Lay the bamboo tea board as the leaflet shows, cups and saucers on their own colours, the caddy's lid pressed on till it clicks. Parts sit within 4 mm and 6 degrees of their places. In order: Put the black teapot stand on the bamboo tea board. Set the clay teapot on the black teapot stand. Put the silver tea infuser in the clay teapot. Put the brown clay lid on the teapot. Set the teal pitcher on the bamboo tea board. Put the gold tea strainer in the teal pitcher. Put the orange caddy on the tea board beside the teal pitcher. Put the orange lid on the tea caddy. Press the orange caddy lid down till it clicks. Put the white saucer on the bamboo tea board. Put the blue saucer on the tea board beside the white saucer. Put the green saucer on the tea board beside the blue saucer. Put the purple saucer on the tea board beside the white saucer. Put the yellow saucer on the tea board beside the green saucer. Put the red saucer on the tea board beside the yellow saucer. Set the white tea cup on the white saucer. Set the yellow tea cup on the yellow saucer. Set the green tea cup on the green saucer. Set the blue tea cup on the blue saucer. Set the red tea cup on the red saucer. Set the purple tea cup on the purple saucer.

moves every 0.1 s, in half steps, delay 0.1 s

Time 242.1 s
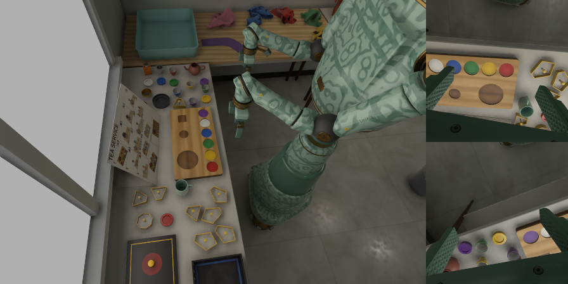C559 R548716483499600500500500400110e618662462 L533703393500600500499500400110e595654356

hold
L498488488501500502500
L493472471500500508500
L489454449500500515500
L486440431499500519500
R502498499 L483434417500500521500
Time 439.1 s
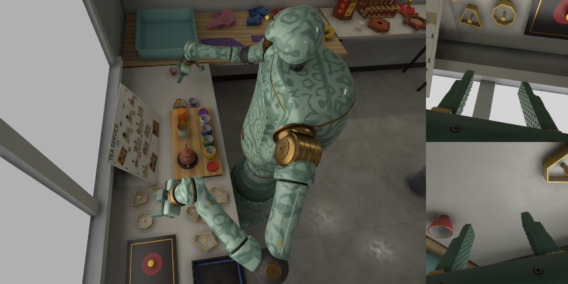C559 R459756512459591502495500400064e553706505 L458714311436577502498500400060e546682262

hold
hold
hold
R502506499e502500506 L500506500e497504499
R502522499e502504518 L500520500e497514497
R500538500e500512525 L500538500e494524496
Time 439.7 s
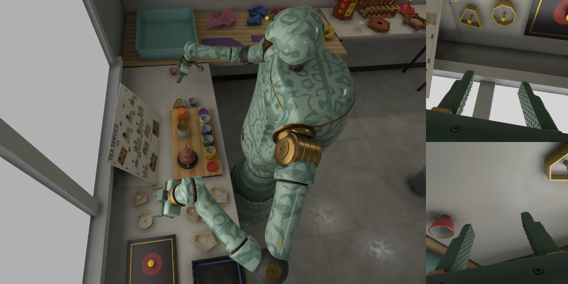C559 R459758512459591503495501400064e554707507 L458716311436577502498500400060e546683262

R498548501e498518526 L500548500e496532493
R500550500e498518526 L500550500e496534493
R500544500e498516526 L502546499e494532494
R500532500e498512528 L502534499e493528492
R499514498e497500524 Le494516494
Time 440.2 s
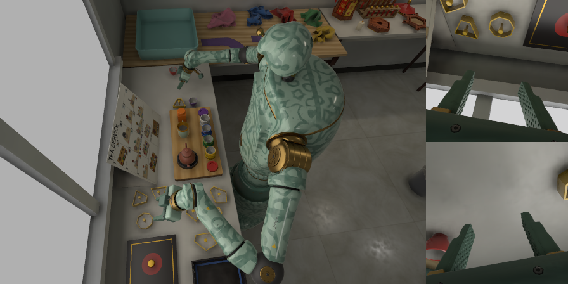C559 R459770512459591503495501400064e553711512 L458728311436577502498500400060e545690261

R499502498498500501500e499490515
R500496500
hold
hold
R495486512500504500500
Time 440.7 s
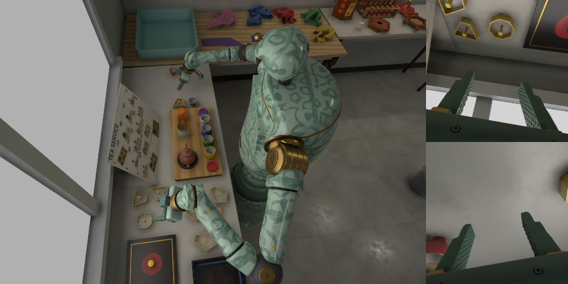C559 R459771512459591502495500400064e553710516 L458728311436577502498500400060e545692260

R488472529500508500500
R477468552500516500500
R468474569500524500500
R463484581500528500500
R463494586500528500500
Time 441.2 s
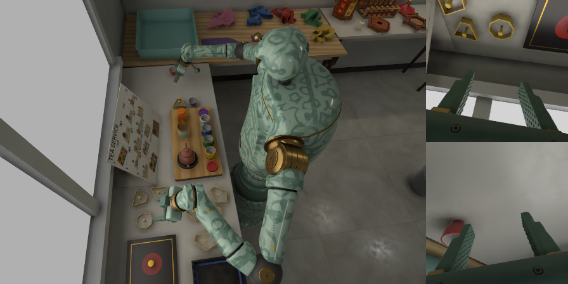C559 R453764524460591507481500402064e548708516 L458729311436577502498500400060e545692260

R463502586502528499500
R466508578502526499500
R474508561502522499500
R482506542501516502500
R492504521
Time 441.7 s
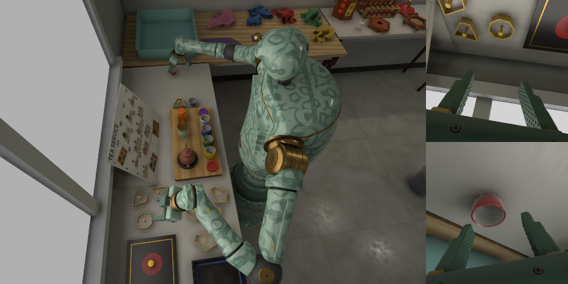C559 R444765544463592516460500408064e534707511 L458729311436577502498500400060e545692260

hold
R500500500502500499500
R500500500
hold
hold
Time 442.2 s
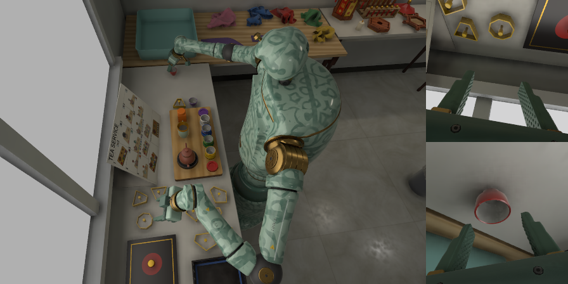C559 R444766545463591517458500409064e531707510 L458729311436577502498500400060e545692260

R504508501
R509518501
R509524501
R504524501
R502522499
R500518500
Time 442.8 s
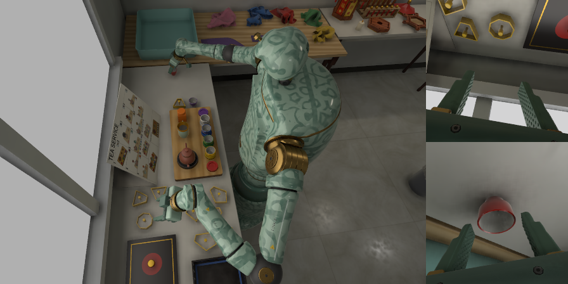C559 R445771546463591517458500409064e531708509 L458729311436577502498500400060e545692260

R500514500
R500508500
hold
hold
R500498500500500500476
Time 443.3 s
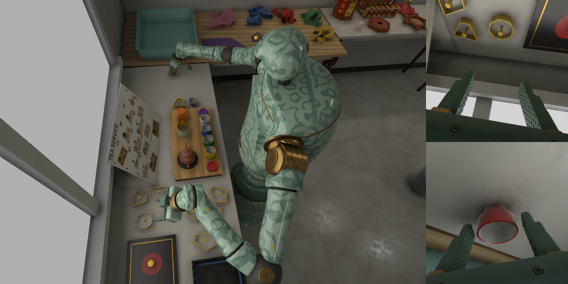C559 R445774546463591517458500409064e530709508 L458729311436577502498500400060e545692260

hold
hold
hold
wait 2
R503478491500498500500
R505458475500494500500
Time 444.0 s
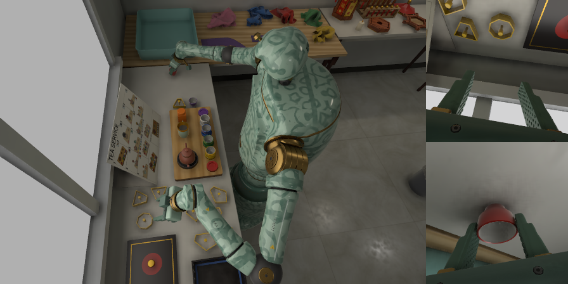C559 R445772545463591517458500409048e531709509 L458729311436577502498500400060e545692260

R512452446500484500500
R519456416500474500500
R524462398500468500500
R524464391498466501500
R525466389497466499500
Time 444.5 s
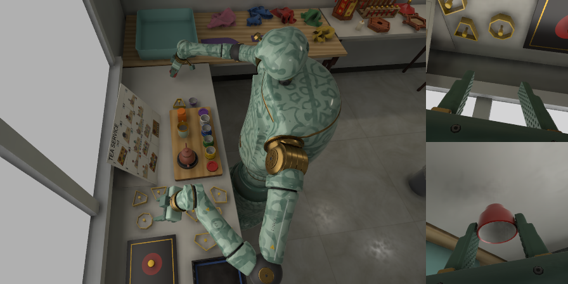C559 R449762527460591511476501403048e542708514 L458729311436577502498500400060e545692260

R528466390497466499500
R530468391498466501500
R530468391498466501500
R532468391499466498500
R532468391499466498500
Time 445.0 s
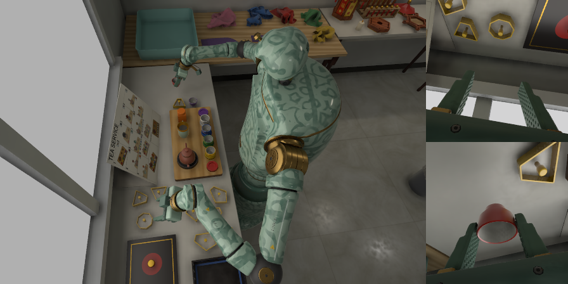C559 R456754498459591498507501400048e549706518 L458729311436577502498500400060e545692260

R533468393498466501500
R535468392498466501500e491508492
R536468392499466498500
R538472391499466498500
R541478392497466499500
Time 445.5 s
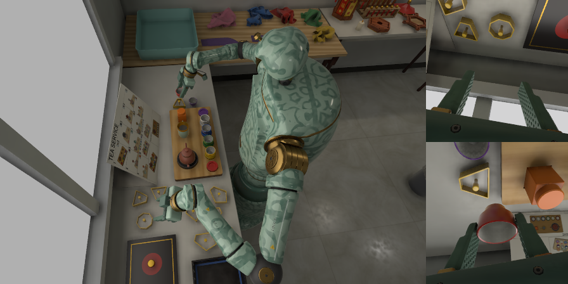C559 R465746470462591486536501407048e547707517 L458729311436577502498500400060e545692260

R541484392498466501500
R543490392500466500500e468530466
R545492391500466500500e466534460
R545496393499464498500e465534457
R548498394499464498500
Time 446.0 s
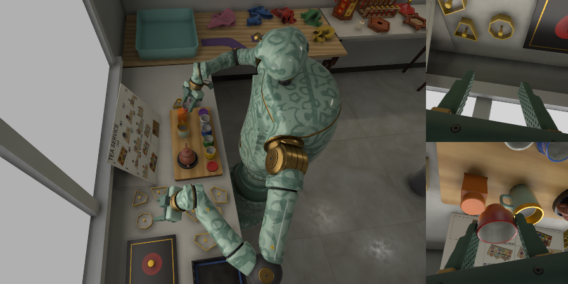C559 R478743439469591474565500424048e538714507 L458729311436577502498500400060e545692260

R548502394498466501500
R548506396498466501500
R551514397500466500500e473538435
R552520399500466500500e479540429
R553524399499468498500e485538427
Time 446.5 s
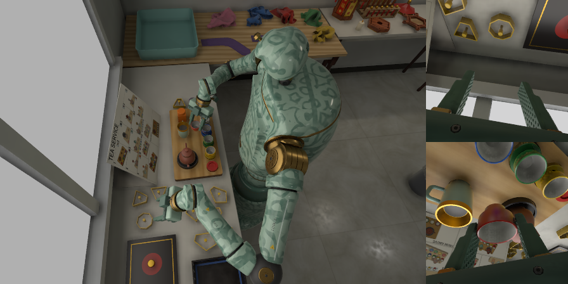C559 R490745414477591466584501446048e531721495 L458729311436577502498500400060e545692260

R552522401499468498500e487534427
R555522402498466501500e491532425
R555526404498466501500e495530426
R553532411500470500500e503526430
R548538421500474500500e511522437
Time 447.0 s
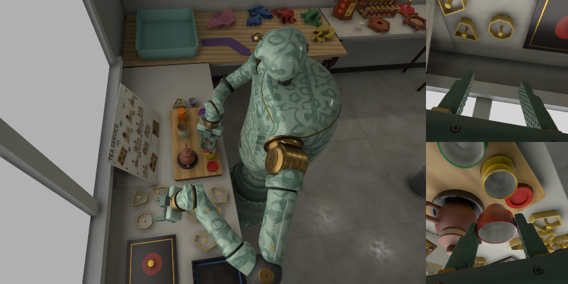C559 R505753386490592461597500476048e528732471 L458729311436577502498500400060e545692260

R535540445498480501500e518520458
R521538468498488501500e519514479
R508524487e513508494
hold
hold
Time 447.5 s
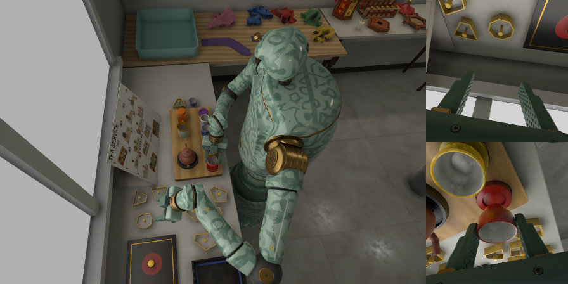C559 R510760377494591460599501486048e531735465 L458729311436577502498500400060e545692260

hold
hold
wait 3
R499516503
R499532503
R501530502499500498500
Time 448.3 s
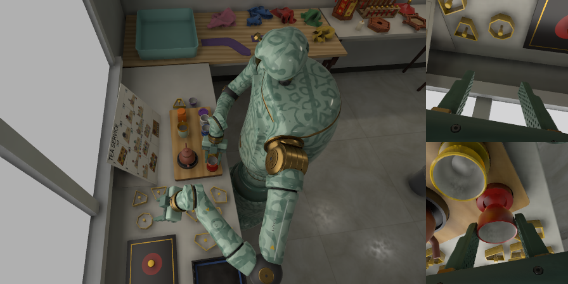C559 R510763378494591460599500486048e531735466 L458729311436577502498500400060e545692260

R503518501
R502510499
R500508500
hold
hold
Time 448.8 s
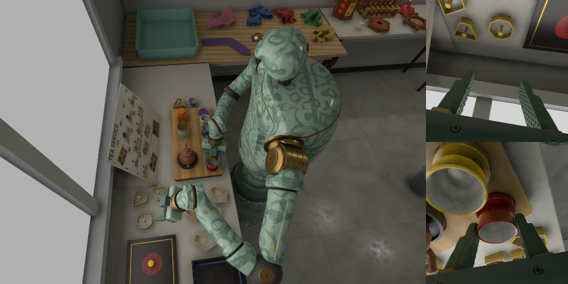C559 R510767378495591459599500486048e533736467 L458729311436577502498500400060e545692260

R500502500500500500512
hold
hold
hold
R501494502
R501474502
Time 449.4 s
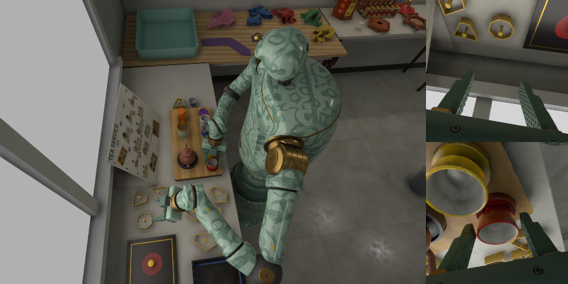C559 R510767378495591459599500486060e534736467 L458729311436577502498500400060e545692260

R497452505502500499500
R493446523504500499500
R486454549506502500504
R480472580510504499500e487476557
R472486602512506498500e495472575
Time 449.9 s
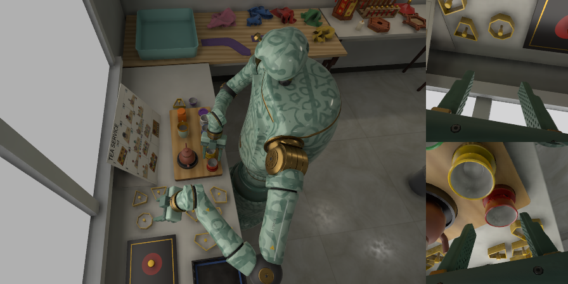C559 R508757383494592462599500485064e528733470 L458729311436577502498500400060e545692260

R469494611512506498500e500466586
R467496614514506498500e505462587
R469498613513506496500e510460583
R470498615513506496500e515458579
R470500615514506498500e520456575
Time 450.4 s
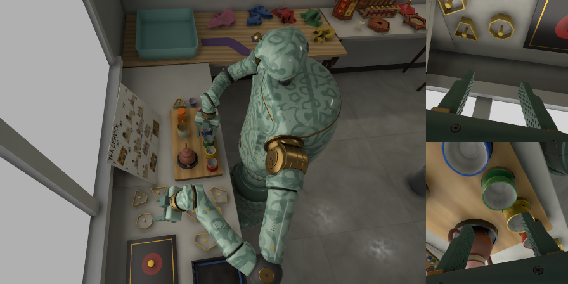C559 R500754411494596472598500480064e529724491 L458729311436577502498500400060e545692260

R467502614514506498500e524454568
R469506611513508496500e526456561
R469506613513508496500e528458554
R469508613514506498500
R469512611514506498500
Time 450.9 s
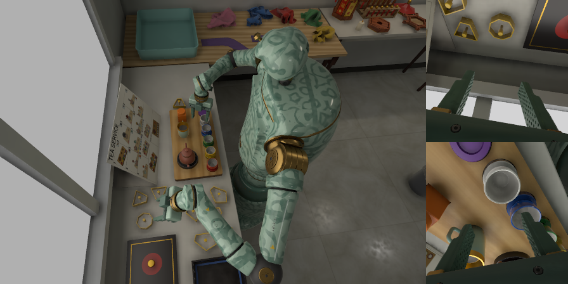C559 R492755441496599484596499474064e536712508 L458729311436577502498500400060e545692260

R471520610513506496500
R472526608513506496500
R472532603512506498500
R475534598512506498500
R479530578510504497500
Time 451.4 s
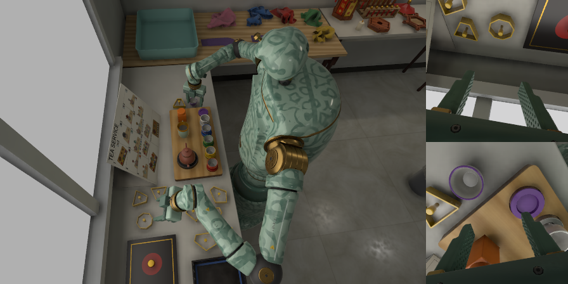C559 R484761470499600495595499468064e542704517 L458729311436577502498500400060e545692260

R486524553508504498500e506506498
R493514525
hold
hold
R500500500
